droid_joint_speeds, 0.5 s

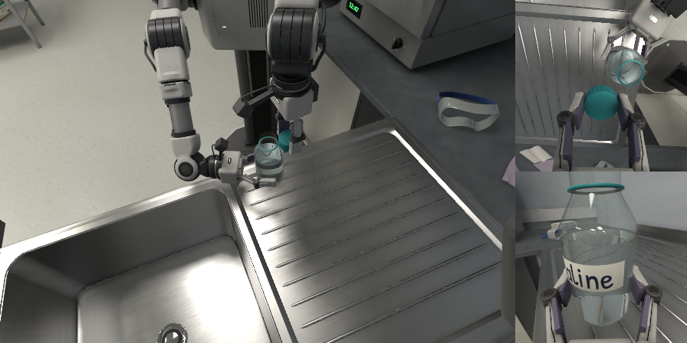R joints 99 -18 60 104 -83 38, 639 140 89, -3 100 0, 100 3 0, 70. L joints 135 -8 64 6 -70 123, 666 178 236, 1 0 -100, -87 -50 -1, 44. Torso joints 672. Camera 1077 194 685, -58 -13 -81, -13 99 -6

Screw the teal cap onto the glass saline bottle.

[0.00, 0.00, -0.01, 0.00, 0.00, 0.00, 0.37, 0.10, -0.18, 0.24, 0.16, 0.14, 0.03, 0.64, 0.000]
